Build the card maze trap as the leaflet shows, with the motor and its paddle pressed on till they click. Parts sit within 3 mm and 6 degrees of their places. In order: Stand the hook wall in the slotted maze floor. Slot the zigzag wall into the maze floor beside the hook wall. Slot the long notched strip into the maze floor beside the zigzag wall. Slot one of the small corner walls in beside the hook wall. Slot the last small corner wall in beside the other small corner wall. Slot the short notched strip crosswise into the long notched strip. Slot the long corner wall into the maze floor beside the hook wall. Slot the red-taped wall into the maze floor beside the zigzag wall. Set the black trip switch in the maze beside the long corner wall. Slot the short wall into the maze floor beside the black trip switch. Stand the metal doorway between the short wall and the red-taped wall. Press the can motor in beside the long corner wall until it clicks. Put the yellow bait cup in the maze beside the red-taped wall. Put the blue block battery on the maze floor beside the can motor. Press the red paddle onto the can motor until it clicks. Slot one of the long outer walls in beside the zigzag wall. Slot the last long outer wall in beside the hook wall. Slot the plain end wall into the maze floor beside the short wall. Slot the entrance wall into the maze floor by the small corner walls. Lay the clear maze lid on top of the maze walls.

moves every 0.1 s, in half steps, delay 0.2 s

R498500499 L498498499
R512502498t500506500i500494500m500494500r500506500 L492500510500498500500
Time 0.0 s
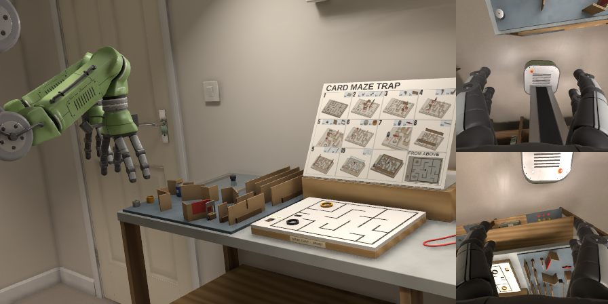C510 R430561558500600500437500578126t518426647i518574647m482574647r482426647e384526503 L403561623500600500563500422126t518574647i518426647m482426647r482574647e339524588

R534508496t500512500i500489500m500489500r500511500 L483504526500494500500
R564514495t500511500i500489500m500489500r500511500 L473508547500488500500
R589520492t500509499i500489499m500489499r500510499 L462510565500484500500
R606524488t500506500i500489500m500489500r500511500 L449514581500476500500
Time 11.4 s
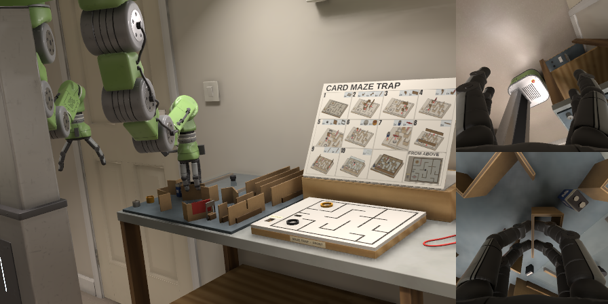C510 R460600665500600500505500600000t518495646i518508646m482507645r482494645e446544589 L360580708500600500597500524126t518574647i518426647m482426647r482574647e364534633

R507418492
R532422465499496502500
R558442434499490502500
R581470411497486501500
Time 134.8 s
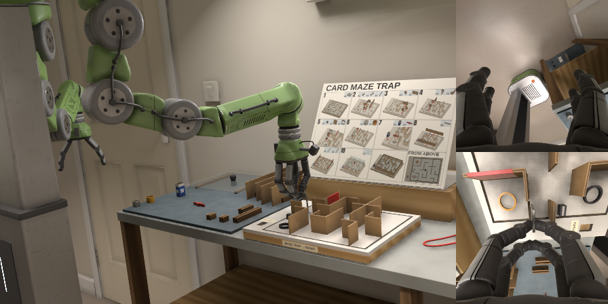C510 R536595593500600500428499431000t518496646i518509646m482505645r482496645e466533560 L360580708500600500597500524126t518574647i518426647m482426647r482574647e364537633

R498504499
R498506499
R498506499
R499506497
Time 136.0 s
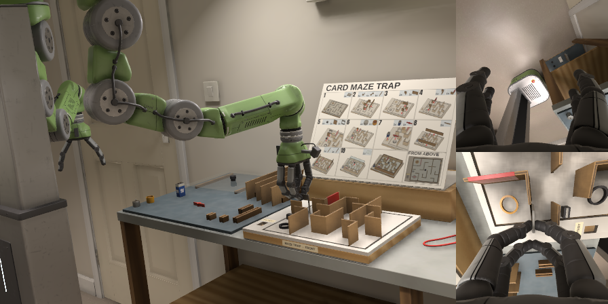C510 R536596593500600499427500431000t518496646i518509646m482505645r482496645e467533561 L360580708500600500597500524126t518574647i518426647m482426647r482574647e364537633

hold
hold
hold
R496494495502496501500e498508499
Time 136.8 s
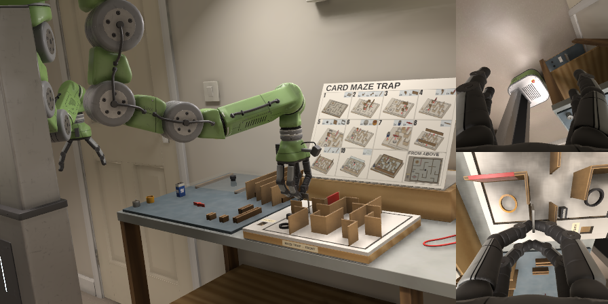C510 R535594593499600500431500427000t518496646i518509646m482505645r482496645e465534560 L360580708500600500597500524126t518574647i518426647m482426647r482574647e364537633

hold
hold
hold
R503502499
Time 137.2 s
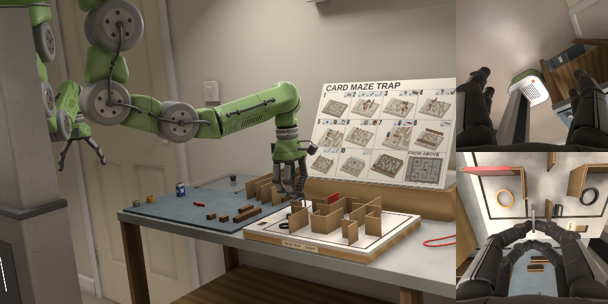C510 R533594592500600500433500426000t519496646i518509646m482505645r482496645e464534559 L360580708500600500597500524126t518574647i518426647m482426647r482574647e364537633

R506502501
R507502504498500499500
R509502505497498498500
R509502505497498498500
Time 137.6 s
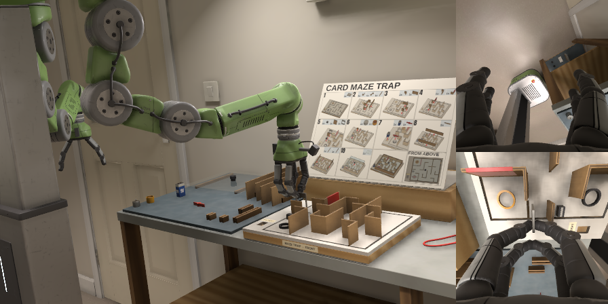C510 R535594593500600499433499426000t518496646i518509646m482505645r482496645e465534560 L360580708500600500597500524126t518574647i518426647m482426647r482574647e364537633

R510502503
R506502501498500499500
R501504498
R498504499
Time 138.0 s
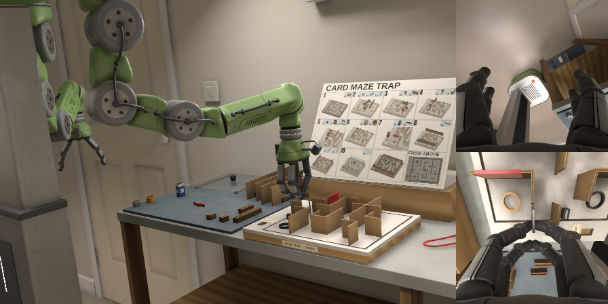C510 R536595594500600497433498425000t518496646i518509646m482505645r482496645e467534561 L360580708500600500597500524126t518574647i518426647m482426647r482574647e364537633

R498504499
R498506499
R499506497
R502506497
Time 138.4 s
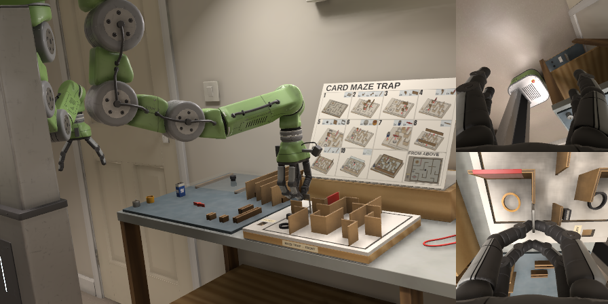C510 R536597594500600497434498425000t519496646i518509646m482505645r482496645e467534561 L360580708500600500597500524126t518574647i518426647m482426647r482574647e364537633

R502504497
R500504496
R500502496
R499504497
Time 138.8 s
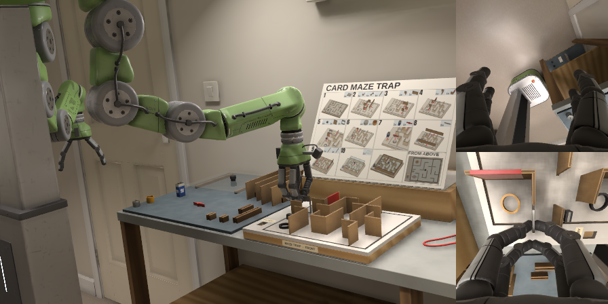C510 R537598594500600497433498425000t519496646i518509646m482505645r482496645e467535561 L360580708500600500597500524126t518574647i518426647m482426647r482574647e364537633

hold
hold
Rt500523486i500464477m500468478r500533477
Rt500509495i500485493m500487493r500514493
R499504497t500499500i500500501m500500501r500500501
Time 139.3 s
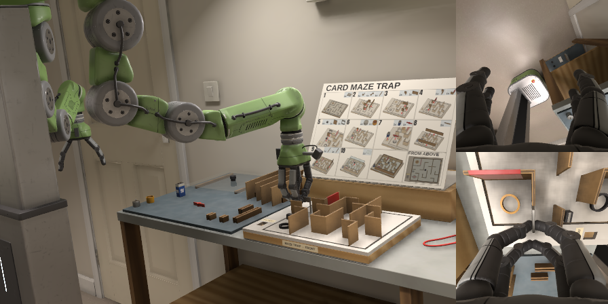C510 R537598594501600497433498425000t518496646i518509646m482505645r482496645e467535561 L360580708500600500597500524126t518574647i518426647m482426647r482574647e364537633

Rt500499500i500501500m500501500r500499500
R499504497t500499500i500502500m500501500r500498500
Rt500499499i500502499m500501499r500498499
Rt500494499i500504499m500504499r500495499
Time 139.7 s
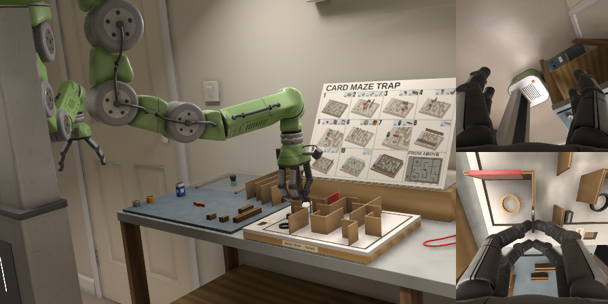C510 R537598594501600497433498425002t518494646i518511646m482508646r482494647e467535561 L360580708500600500597500524126t518574647i518426647m482426647r482574647e364537633

Rt500491500i500507500m500506500r500493500
Rt500493501i500505501m500506501
Ri500502501
Ri500498501r500498501
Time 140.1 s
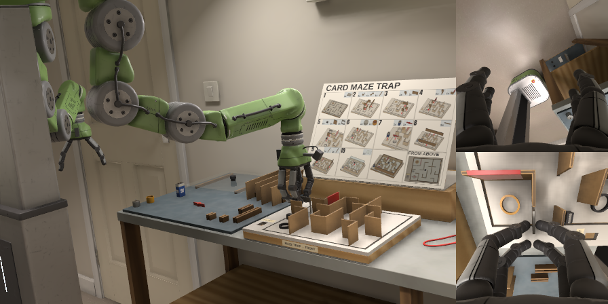C510 R537598594501600497433498425013t518487646i518516646m482512645r482488646e467535561 L360580708500600500597500524126t518574647i518426647m482426647r482574647e364537633

hold
Ri500498500
Rm500501500
hold
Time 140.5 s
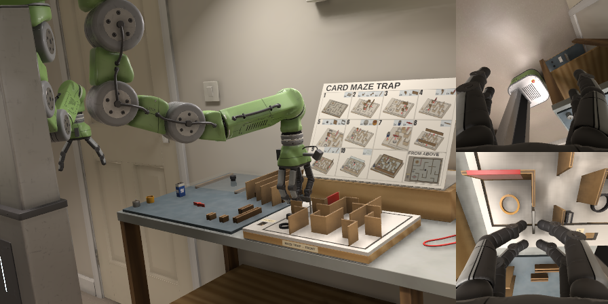C510 R537598594501600497433498425014t518485647i518515647m482514646r482485647e467535561 L360580708500600500597500524126t518574647i518426647m482426647r482574647e364537633

R498496499t500498500i500502500m500503500r500498500
R498474499t500492500i500508500m500508500r500492500
R496450500t500489500i500511500m500511500r500488500
R467444518
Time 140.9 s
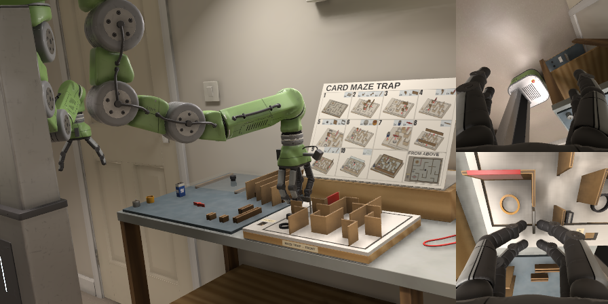C510 R537597594501600497434498425019t518482647i518517647m482517646r482483647e467535561 L360580708500600500597500524126t518574647i518426647m482426647r482574647e364537633

R430454538500498500500m500506500
R400472553500496500500
R386486562501494503500
R380496565501494503500
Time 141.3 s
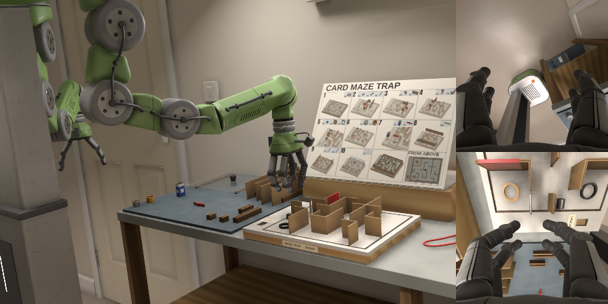C510 R525587601502600498435499424036t518474647i518526647m482526646r482474647e459533561 L360580708500600500597500524126t518574647i518426647m482426647r482574647e364537633

R380500565501494503500
R380502565501494503500
R382502566501492503500
R380500565501492503500
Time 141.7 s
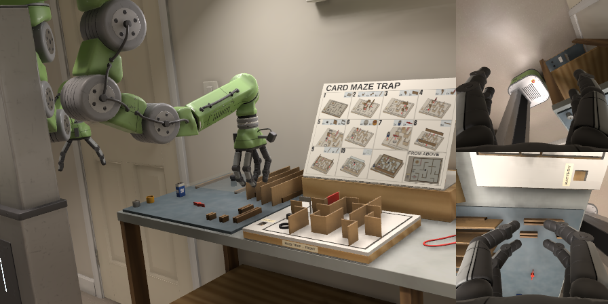C510 R503586613502600498437499422036t518474647i518526647m482527646r482473647e448535559 L360580708500600500597500524126t518574647i518426647m482426647r482574647e364537633

R380500565503492502500
R380500565502492504500
R380500565502492504500e486502520
R380500565502492504500e486498529
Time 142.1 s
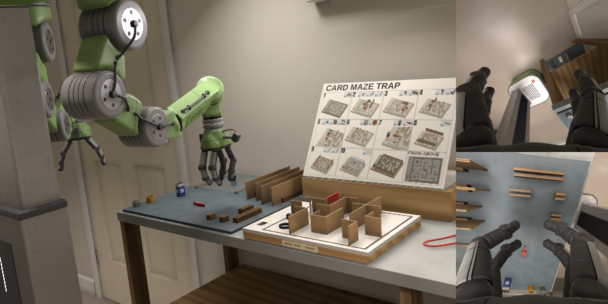C510 R478587627502600498442500419036t518474647i518526647m482527646r482473647e443536560 L360580708500600500597500524126t518574647i518426647m482426647r482574647e364537633

R380500565501492503500
R380498565502492501500
R380498565503492502500
R381500563502494504500
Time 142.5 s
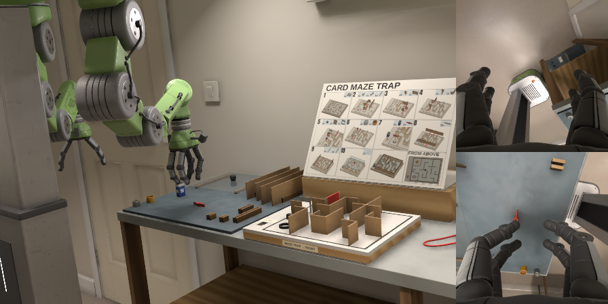C510 R450586642501600498447499415036t518474647i518526647m482527646r482473647e440536568 L360580708500600500597500524126t518574647i518426647m482426647r482574647e364537633

R381500563502494504500
R380500565503494502500
R383504564503494502500
R400526553
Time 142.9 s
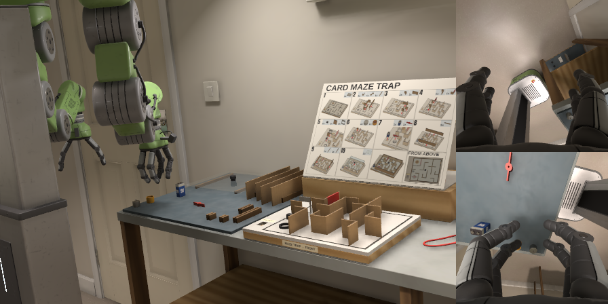C510 R429587654501600499451499413036t518474647i518526647m482527646r482473647e434535581 L360580708500600500597500524126t518574647i518426647m482426647r482574647e364537633

R423550539501496503500
R454560520
R483556506503500502500
R498536499
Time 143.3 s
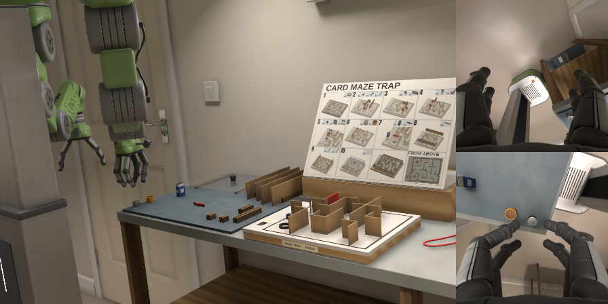C510 R410594665501600498454499411037t518474647i518526647m482527646r482473647e427535591 L360580708500600500597500524126t518574647i518426647m482426647r482574647e364537633

hold
hold
R499500497
hold
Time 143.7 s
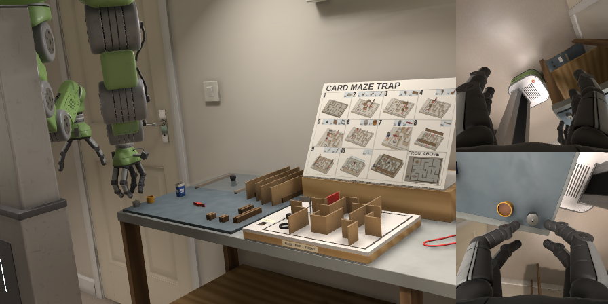C510 R409600665500600500453500412037t518474647i518526647m482527646r482473647e427537591 L360580708500600500597500524126t518574647i518426647m482426647r482574647e364537633

hold
R502516497t500502500i500497500m500498500r500503500
R500532496t500505500i500495500m500496500r500506500
R500534496i500495500m500496500
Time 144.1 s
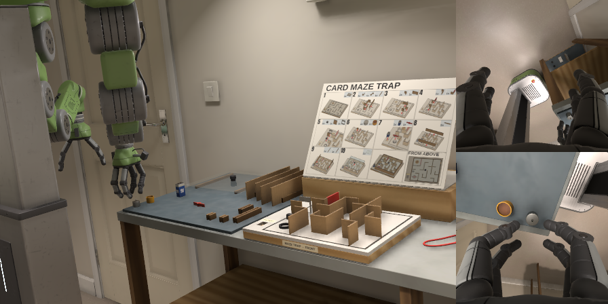C510 R409601666500600500453500411036t518474647i518526647m482526646r482474647e427538590 L360580708500600500597500524126t518574647i518426647m482426647r482574647e364537633

R499524497t500505500i500495500m500496500r500506500
R499514497t500505500i500495500m500496500r500506500
Rt500505500i500495500m500496500r500506500
Rt500505500i500495500m500496500r500506500
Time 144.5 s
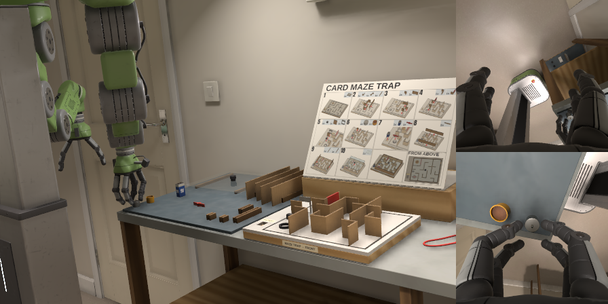C510 R409607665500600500453500412024t518480647i518520647m482522646r482481647e427539591 L360580708500600500597500524126t518574647i518426647m482426647r482574647e364537633

Rt500499500i500499500m500496501r500506500
Ri500500499m500496500r500506499
Rm500495500r500506499
Rm500494500r500506500
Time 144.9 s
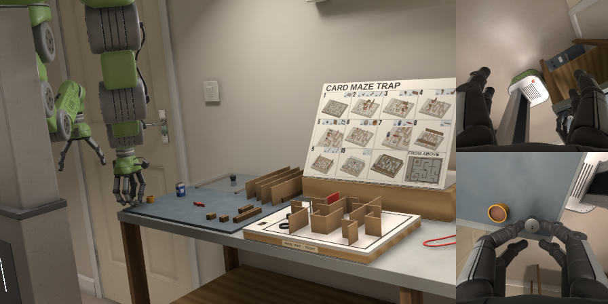C510 R409607665500600500453500412023t518481647i518519647m482517647r482488647e427539590 L360580708500600500597500524126t518574647i518426647m482426647r482574647e364537633

Rt500501500m500495500r500505500
Rm500495500r500505500
Rm500494500
hold
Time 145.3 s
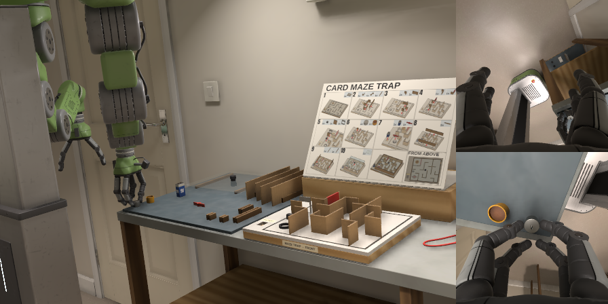C510 R409607665500600500453500412023t518481647i518520646m482512647r482493647e427539590 L360580708500600500597500524126t518574647i518426647m482426647r482574647e364537633

Rm500494500
Rt500508497i500491497m500491495r500510495
Rt500520491i500474488m500475484r500526484
Rt500529484i500460476m500463471r500539470
